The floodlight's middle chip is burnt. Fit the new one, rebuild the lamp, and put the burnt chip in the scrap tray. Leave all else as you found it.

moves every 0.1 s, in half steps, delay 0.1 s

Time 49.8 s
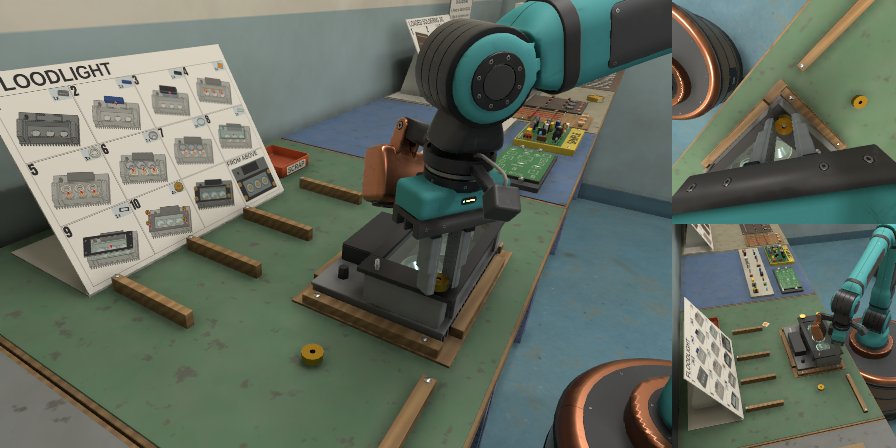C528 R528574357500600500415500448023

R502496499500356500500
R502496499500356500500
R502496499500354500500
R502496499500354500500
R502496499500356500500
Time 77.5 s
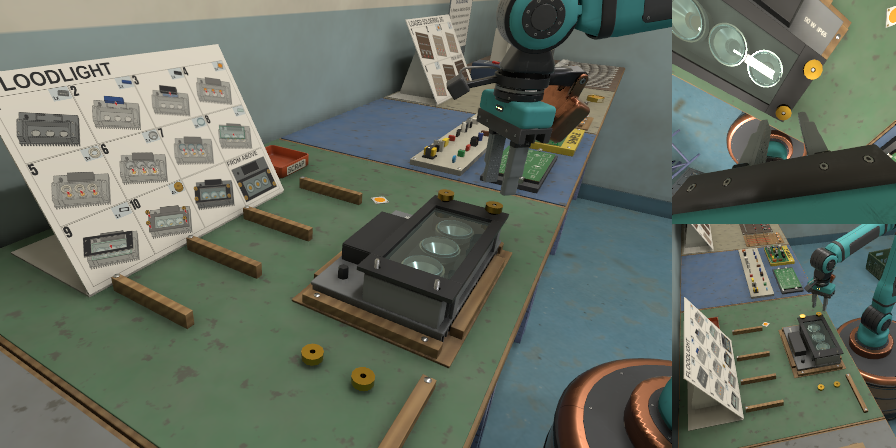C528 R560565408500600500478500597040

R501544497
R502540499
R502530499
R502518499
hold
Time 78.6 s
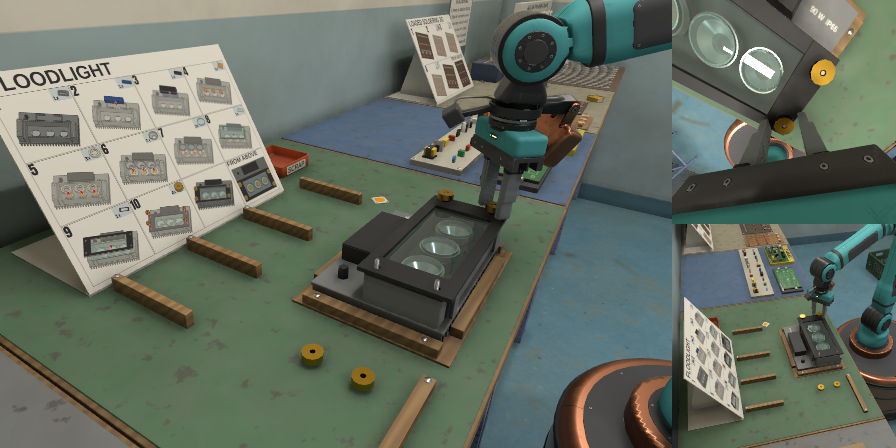C528 R560574408500600500477500597028

R502498499501404502500
R502498499501374502500
R502498499500362500500
R502498499500358500500
R502498499500358500500
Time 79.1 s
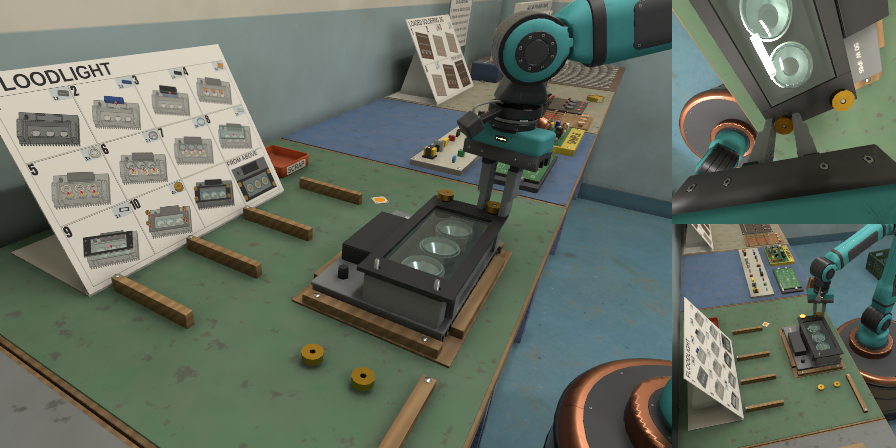C528 R560574408500600500417500555024

R502498499500358500500
R502498499500358500500
R502498499500358500500
R502498499500358500500
R502498499500358500500
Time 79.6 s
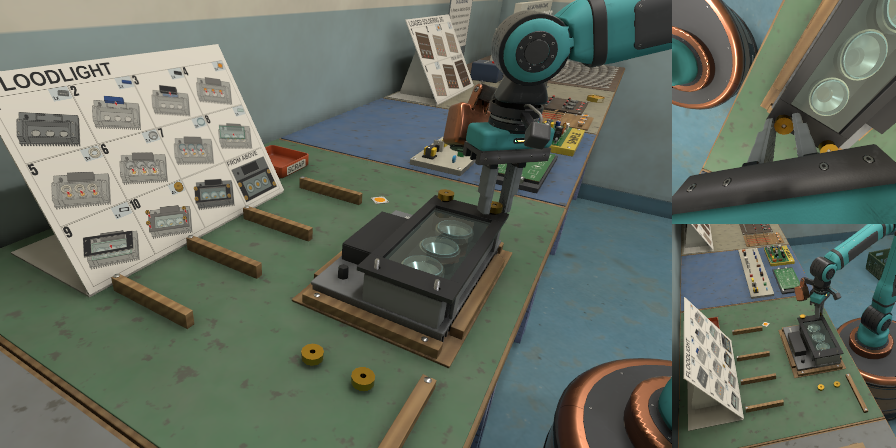C528 R560574408500600500406500467024

R502498499500358500500
R502498499500358500500
R502498499500358500500
R502498499500358500500
R502498499500358500500
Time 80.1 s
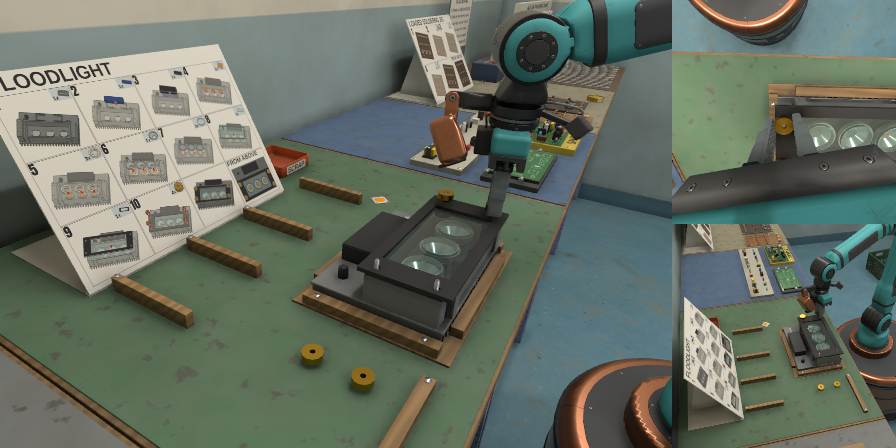C528 R560574408500600500480500402024

R502498499500356500500
R502498499500356500500
R502498499500358500500
R502498499500358500500
R502498499500358500500
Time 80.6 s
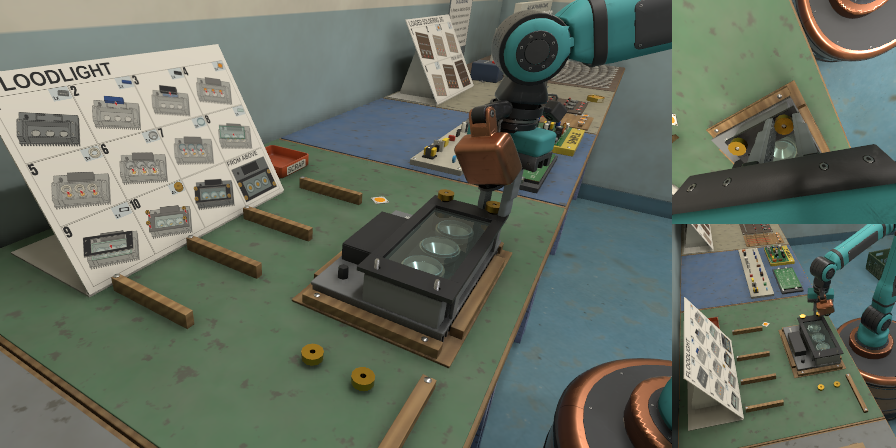C528 R560574408500600500574500432024

R502498499500358500500
R502498499500358500500
R502498499500358500500
R502498499500358500500
R502498499500358500500
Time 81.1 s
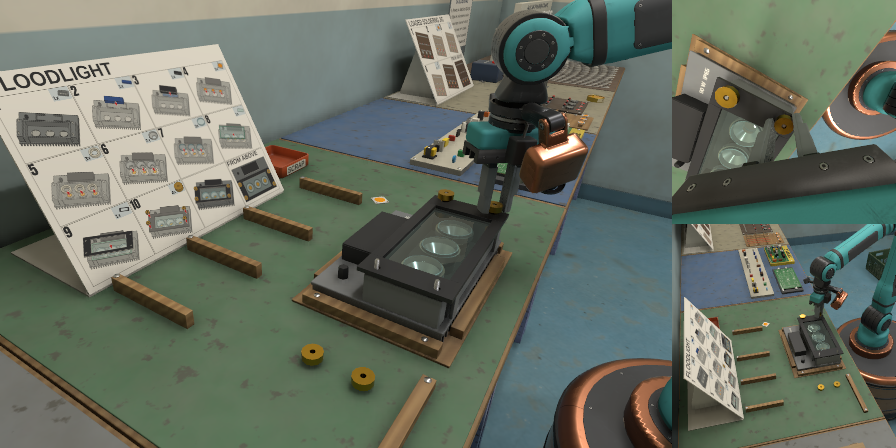C528 R560574408500600500596500528024

R502498499500358500500
R502498499500390500500
R502498499500434500500
hold
hold
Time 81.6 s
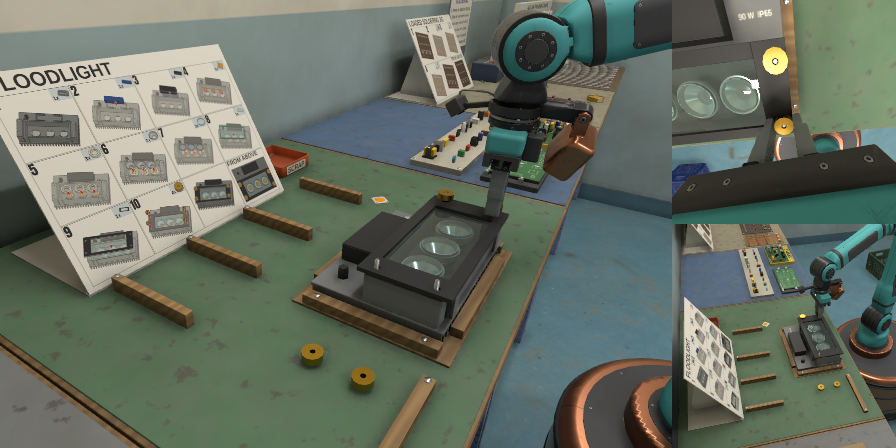C528 R560574408500600500540500591024

hold
hold
R502498499500506500510
R502498499500518500508
R502498499500556500500
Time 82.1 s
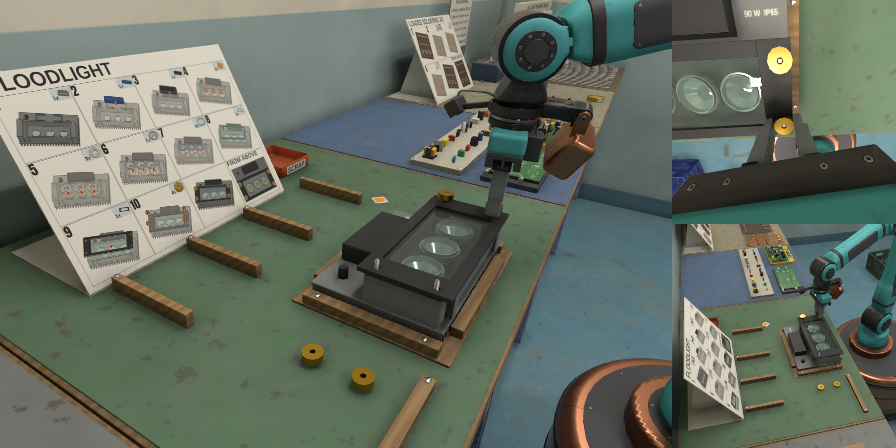C528 R560574408500600500540500592032

R502498499500598500500
R502498499500628500500
R502498499500640500500
R502498499500642500500
R504496499500644500500
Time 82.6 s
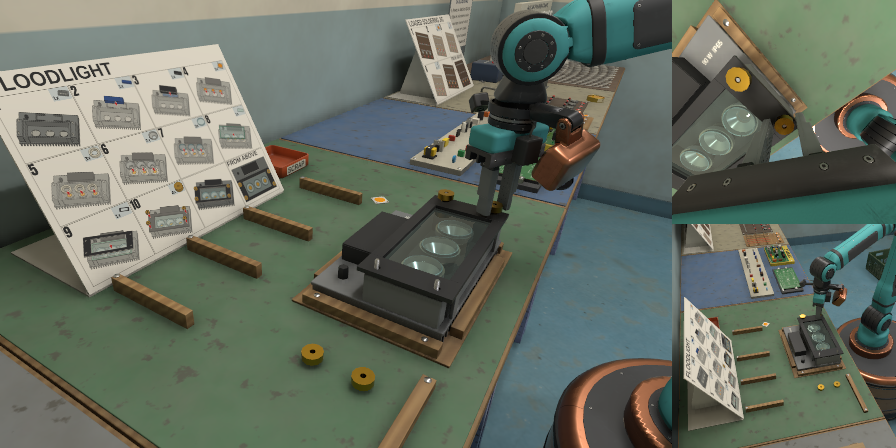C528 R560574408500600500595500531032

R504496499500644500500
R502496499501644502500
R502498499501644502500
R502498499501644502500
R502498499500644500500
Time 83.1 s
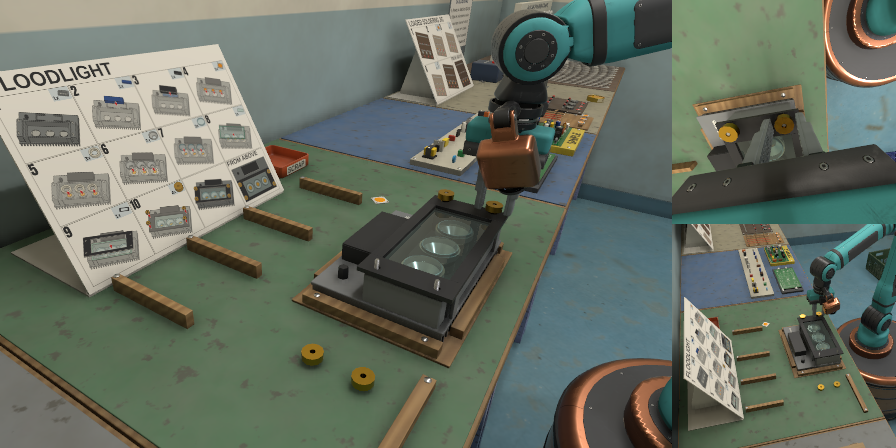C528 R560574408500600500581500442032

R502498499500644500500
R502498499500646500500
R502498499500646500500
R502498499501644502500
R502498499501644502500
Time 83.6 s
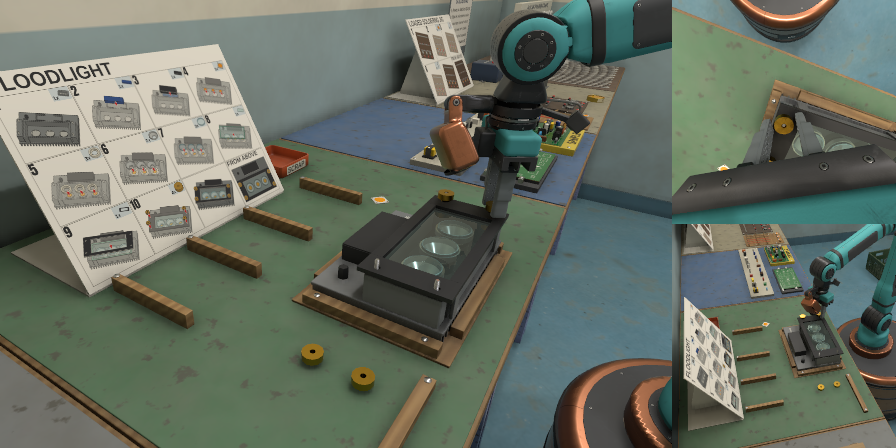C528 R560574408500600500480500402032

R504498499500644500500
R504498499500644500500
R502498499500644500500
R502498499500644500500
R502498499500644500500
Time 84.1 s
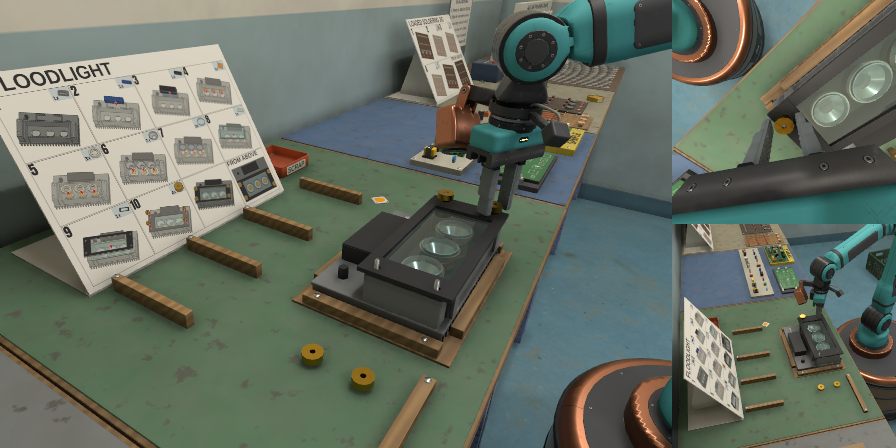C528 R560574408500600500409500458032

R502498499500644500500
R502498499500644500500
R502498499500644500500
R502498499499646498500
R502498499499646498500
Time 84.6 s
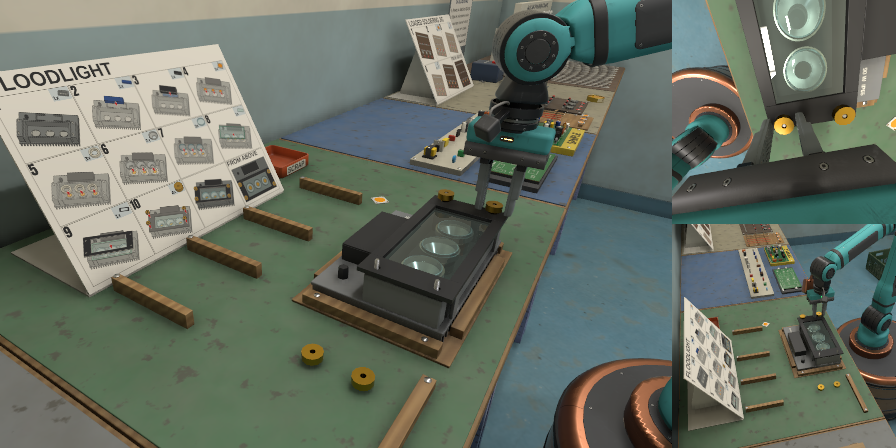C528 R560574408499600500418500558032

R502498499499644498500
R502496499500610500500
R502496499500566500500
hold
hold
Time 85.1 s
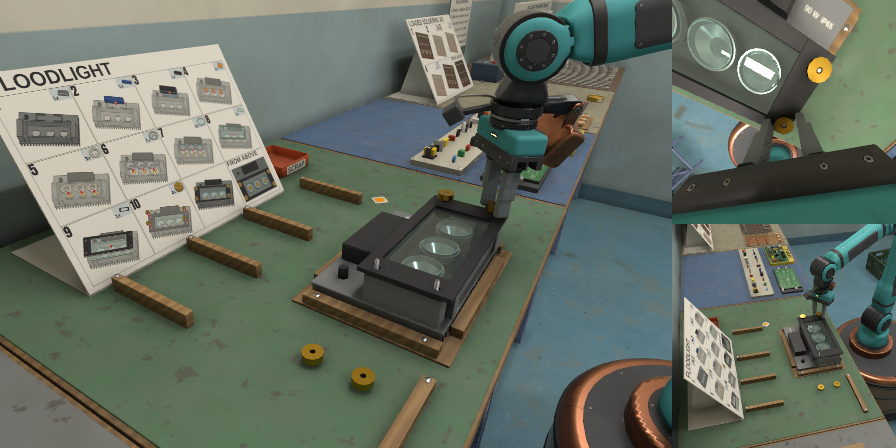C528 R560574408500600500484500599032

hold
hold
R502498499500494500468
R502498499500482500500
R502498499500442500500
R502498499500402500500
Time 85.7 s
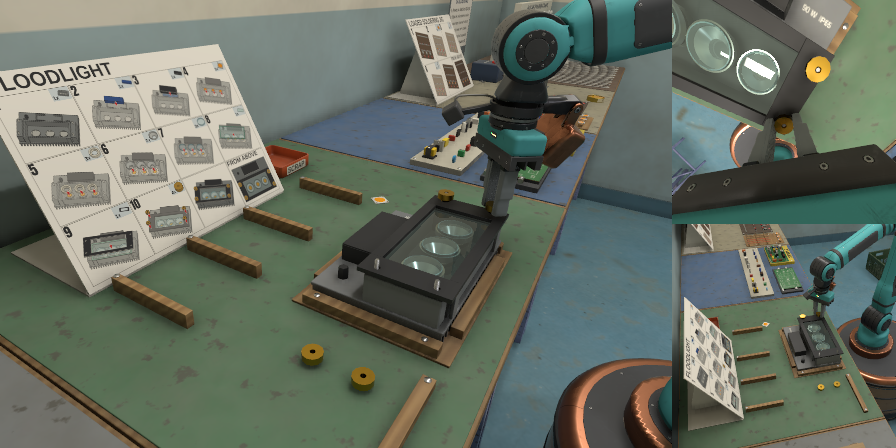C528 R560574408500600500483500599024

R502498499500372500500
R502498499500360500500
R502498499501358502500
R502498499501356502500
R502498499501356502500
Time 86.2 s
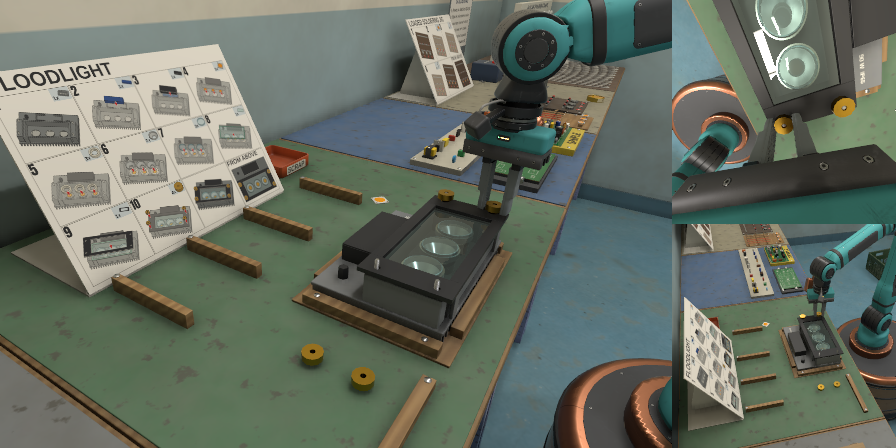C528 R560574408500600500415500553024

R502498499501356502500
R502498499501356502500
R502498499501356502500
R502498499500354500500
R502498499500354500500
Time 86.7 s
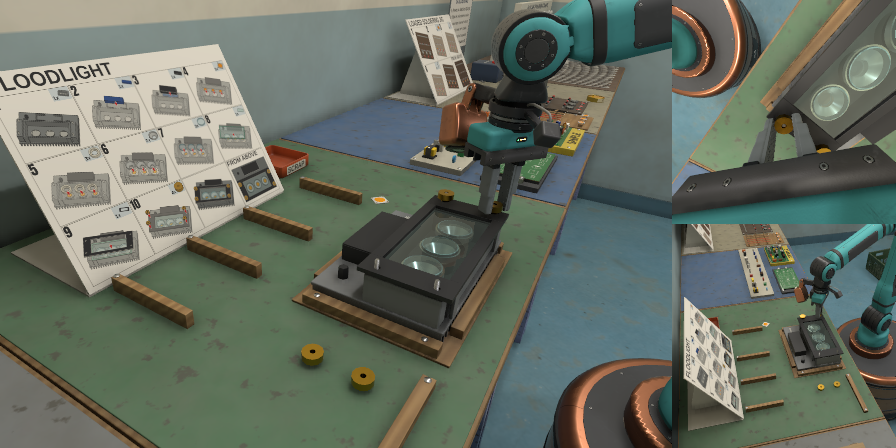C528 R560574408500600500417500444024

R502498499500356500500
R502498499500356500500
R502498499500356500500
R502498499500356500500
R502498499500356500500
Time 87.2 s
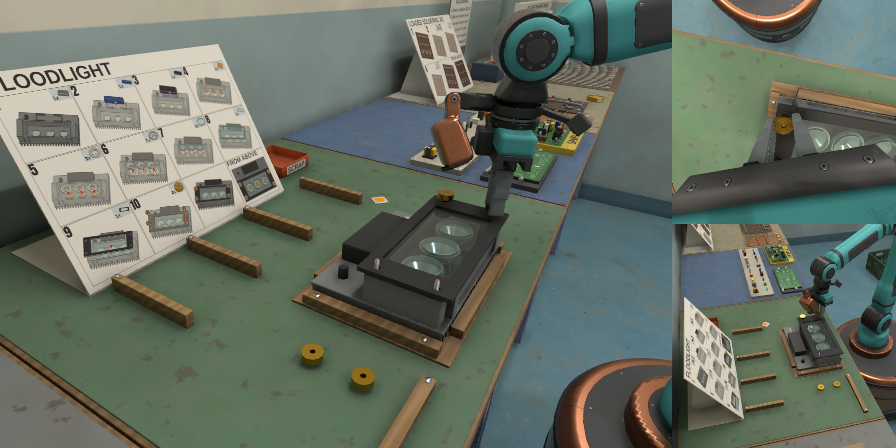C528 R560574408500600500496500400024

R502498499500356500500
R502498499500354500500
R502498499500354500500
R502498499500356500500
R502498499500356500500
